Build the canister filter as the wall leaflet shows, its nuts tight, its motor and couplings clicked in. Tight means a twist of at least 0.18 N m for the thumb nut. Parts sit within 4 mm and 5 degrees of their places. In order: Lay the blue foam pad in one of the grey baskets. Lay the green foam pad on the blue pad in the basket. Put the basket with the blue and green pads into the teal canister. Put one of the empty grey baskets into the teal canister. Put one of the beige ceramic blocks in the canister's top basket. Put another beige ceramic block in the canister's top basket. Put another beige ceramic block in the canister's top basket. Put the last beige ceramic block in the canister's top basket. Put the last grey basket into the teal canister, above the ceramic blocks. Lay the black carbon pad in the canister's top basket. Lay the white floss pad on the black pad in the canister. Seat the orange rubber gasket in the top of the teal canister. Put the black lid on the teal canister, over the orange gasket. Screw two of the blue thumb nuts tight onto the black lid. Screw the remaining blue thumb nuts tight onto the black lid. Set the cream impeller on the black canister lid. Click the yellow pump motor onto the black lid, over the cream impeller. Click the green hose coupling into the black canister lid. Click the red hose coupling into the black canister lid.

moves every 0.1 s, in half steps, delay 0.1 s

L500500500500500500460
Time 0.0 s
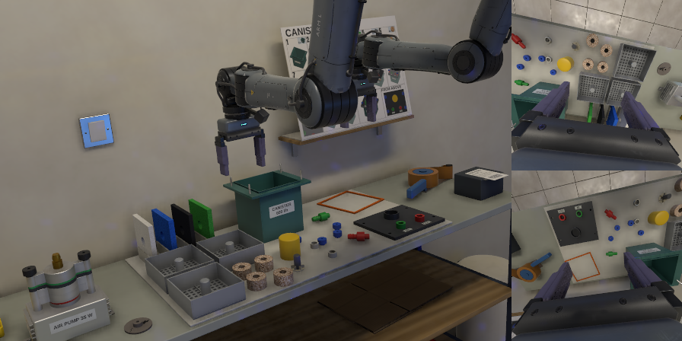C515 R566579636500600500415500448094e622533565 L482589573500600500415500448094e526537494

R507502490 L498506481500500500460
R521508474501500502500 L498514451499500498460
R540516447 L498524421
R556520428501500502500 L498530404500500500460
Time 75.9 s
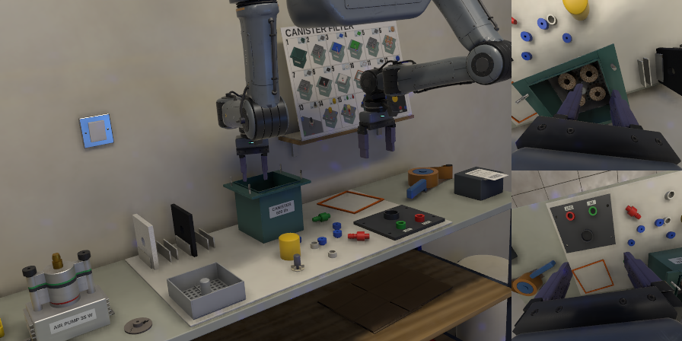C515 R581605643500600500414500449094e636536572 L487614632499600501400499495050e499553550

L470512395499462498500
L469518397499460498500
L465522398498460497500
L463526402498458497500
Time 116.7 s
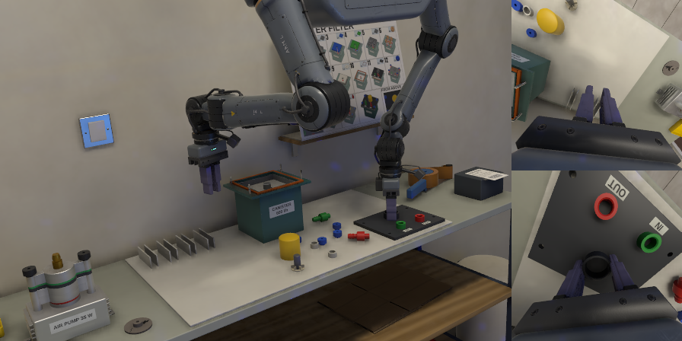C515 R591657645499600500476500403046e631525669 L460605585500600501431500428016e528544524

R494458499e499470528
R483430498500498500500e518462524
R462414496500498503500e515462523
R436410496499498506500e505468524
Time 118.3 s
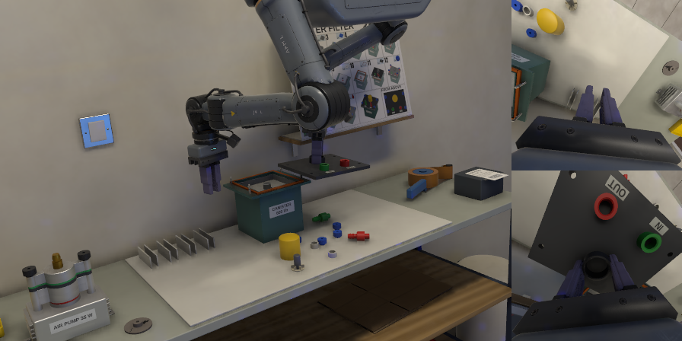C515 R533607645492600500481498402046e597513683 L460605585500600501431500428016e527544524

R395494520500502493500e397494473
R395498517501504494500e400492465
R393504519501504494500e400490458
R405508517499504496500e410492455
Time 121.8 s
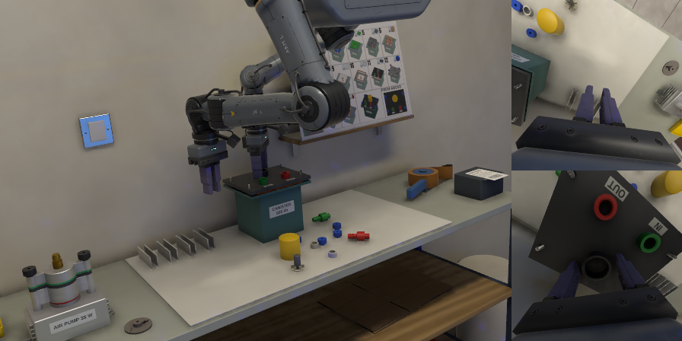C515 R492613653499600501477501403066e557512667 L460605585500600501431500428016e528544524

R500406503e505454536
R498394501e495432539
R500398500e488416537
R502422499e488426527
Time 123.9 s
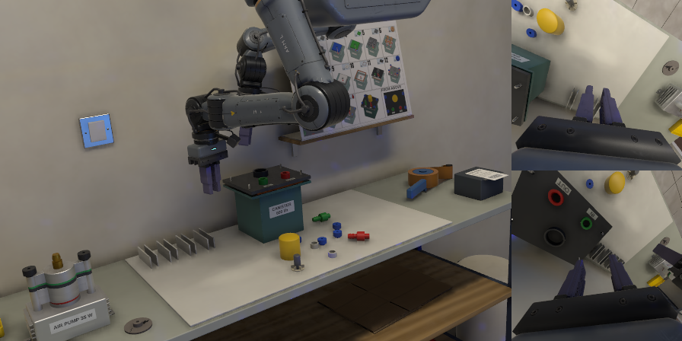C515 R480586629476596483492481402044e563511672 L460605585500600501431500428016e528544524

R462488441489500529500e536570468
R464484452491504527500e541572461
R469484466492510526500e544572456
R474486479494514522500e551570451
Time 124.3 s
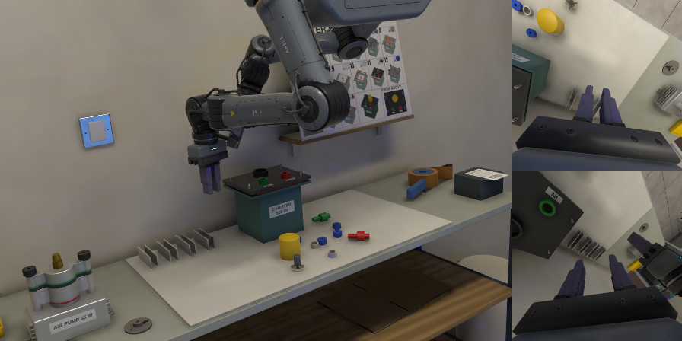C515 R473584618460588477496473404044e569523666 L460605585500600501431500428016e528544524

R484490495497518520500e553566444
R494494512499522516500e558564441
R509504526502524509500e560560437
R522514536502526503500e562552433
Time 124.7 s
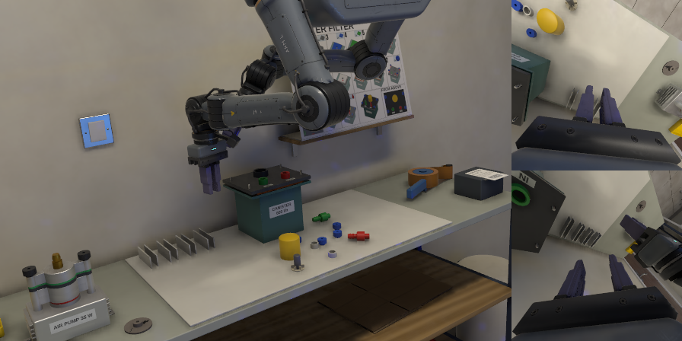C515 R469582618443581483485469406044e583541650 L460605585500600501431500428016e528544524

R537522542503526498500e565546430
R554534547504526492500e564538429
R568542549503526485500e564532429
R582548545503526480500e564524429
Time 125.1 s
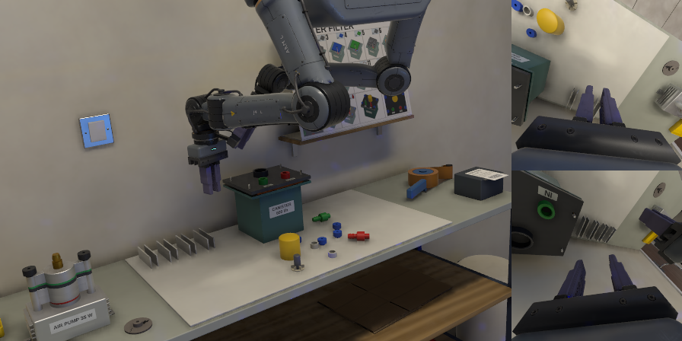C515 R479588627445583496465473410044e597550634 L460605585500600501431500428016e528544524

R594554541502524476500e565518430
R605556535502520473500e561510435
R611552526501518472500e559504439
R613548517498516471500e555500443
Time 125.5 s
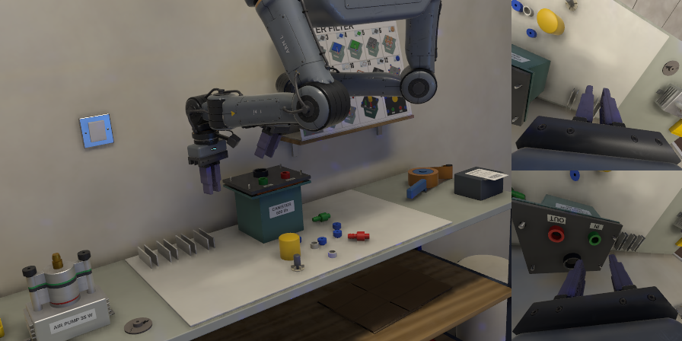C515 R498598635459591504448481417044e608552622 L460605585500600501431500428016e528544524

R611546511497514472500e550496450
R608540506497512472500e545494453
R601532501495510474500
R590526496495508476500
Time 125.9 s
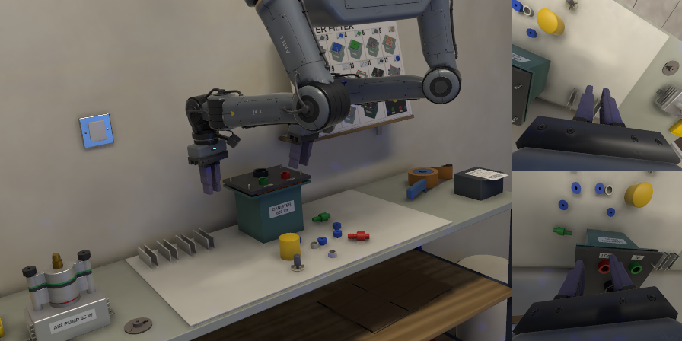C515 R524608638480598505436491423044e620551609 L460605585500600501431500428016e528544524

R578520493495506481500
R565514493495504484500
R551510494496502488500
R532508496498502491500
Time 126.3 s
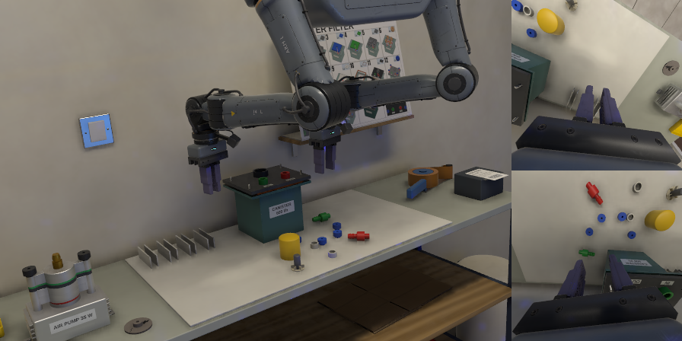C515 R542613637496600501432498427044e626550602 L460605585500600501431500428016e528544524

R519504498
hold
R500500500499500498500
hold
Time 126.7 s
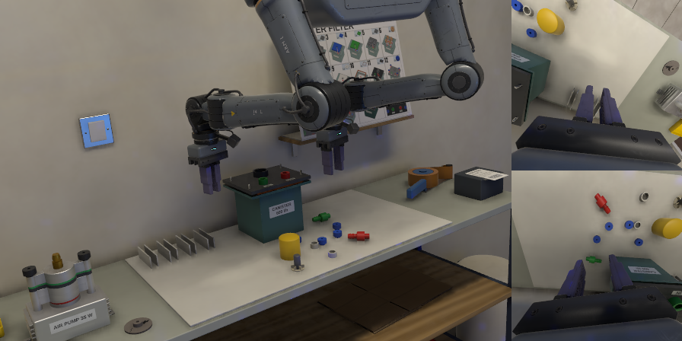C515 R547614636500600500431500427044e628549601 L460605585500600501431500428016e528544524

hold
R500526500
R500554500
R501580502
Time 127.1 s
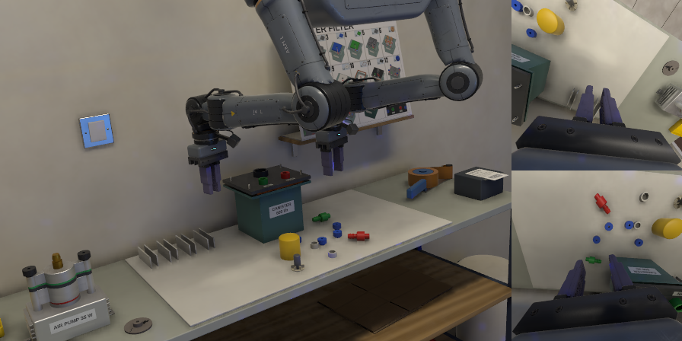C515 R547618636500600500431500427044e628549604 L460605585500600501431500428016e528544524

R500600500e500502546
R500608500501500502500e489504541
R500604497
R500584500
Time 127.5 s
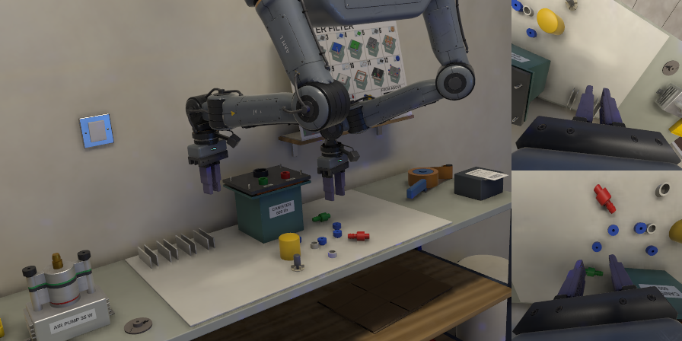C515 R547637636500600500431500427044e627550612 L460605585500600501431500428016e528544524

R500560500
R500532500
hold
R500500500
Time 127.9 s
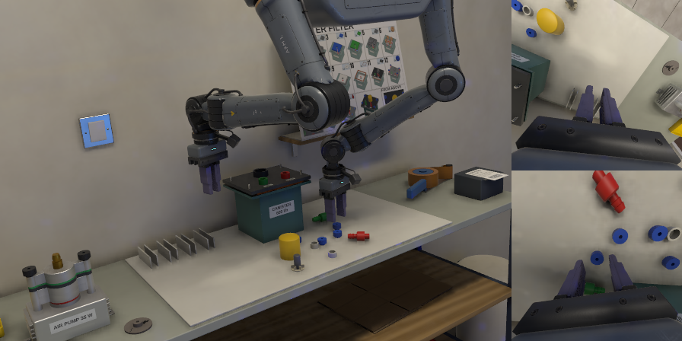C515 R547652636500600500431500427044e622551615 L460605585500600501431500428016e528544524

hold
R500502500
R500512500
R499524498
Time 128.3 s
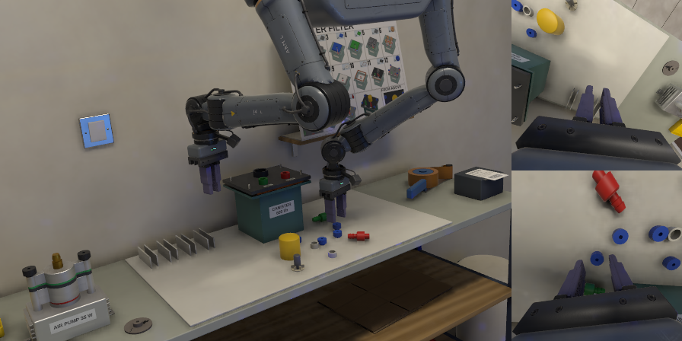C515 R547653636500600500431500427044e621551616 L460605585500600501431500428016e528544524

R499532498
R500532500
R500520500
R500506500
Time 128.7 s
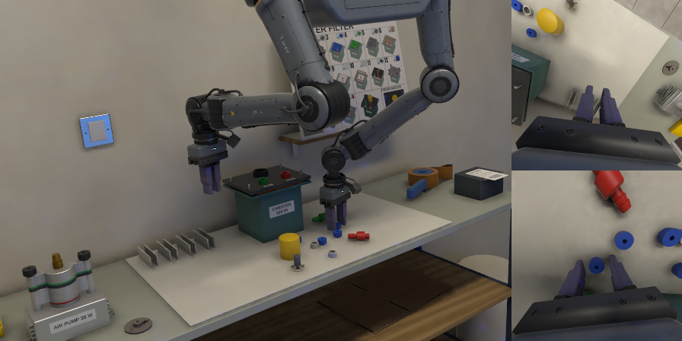C515 R547659636500600500431500427044e618552617 L460605585500600501431500428016e528544524

hold
R502500499500500500474
hold
R500500500
hold
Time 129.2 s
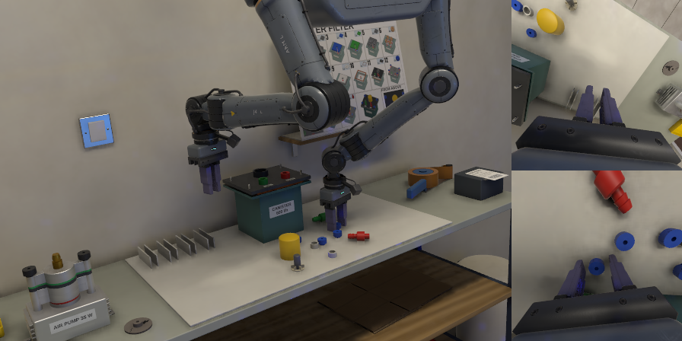C515 R547659636500600500431500427044e618552617 L460605585500600501431500428016e528544524

hold
hold
hold
hold
R500478500500502500490
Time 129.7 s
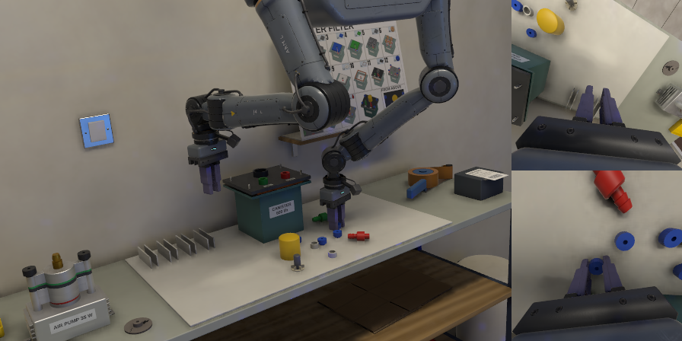C515 R547659636500600500431500427024e618552617 L460605585500600501431500428016e528544524

R499454498
R496426495503506500500
R490404493504512499500
R482396493504518499500
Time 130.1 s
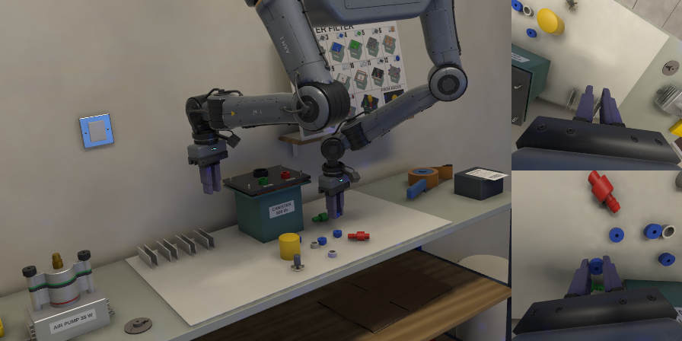C515 R546646635499600502429501430024e623551615 L460605585500600501431500428016e528544524

R474394495504522499500
R467396500503524500500
R460402510502526499500
R449414526500528497500
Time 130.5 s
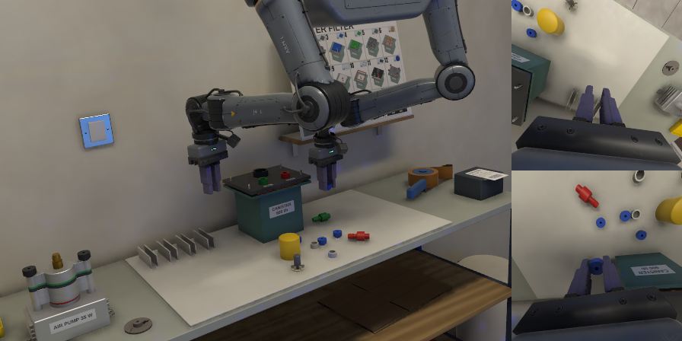C515 R539620635500600504416503445024e625550611 L460605585500600501431500428016e528544524

R439426542499530498500
R431446558497532500500
R427468569500530500500
R422486575500530500500
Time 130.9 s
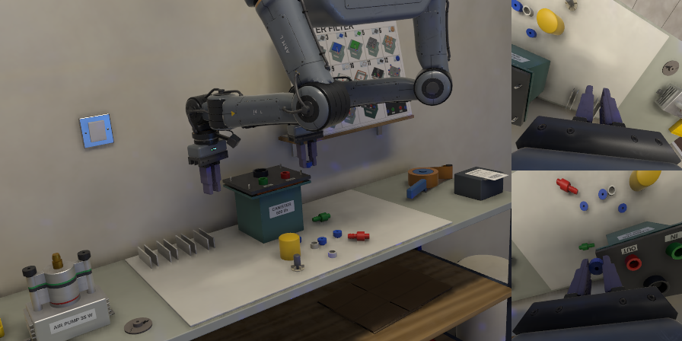C515 R524608647502600503406503466024e608553614 L460605585500600501431500428016e528544524

R425498580500530500500
R436506581498532501500
R454510581498532504500
R473512561499524506500
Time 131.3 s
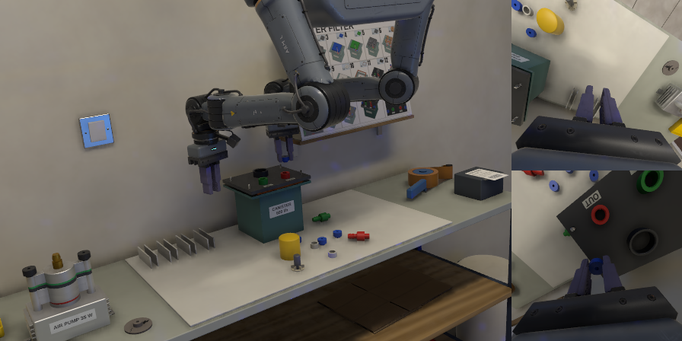C515 R511609663502600501401503487024e592552621 L460605585499600501431500428016e528544524

R488512537501514504500
R498508517 L502500499499500498500
R499502506500502500500
hold
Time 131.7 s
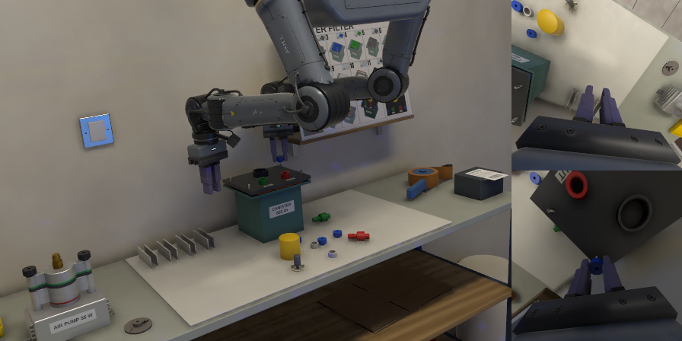C515 R508611670500600501400500497024e586550624 L460605585500600500431500428016e527544525

hold
hold
hold
L512512506500502500528
L528524517500504500500
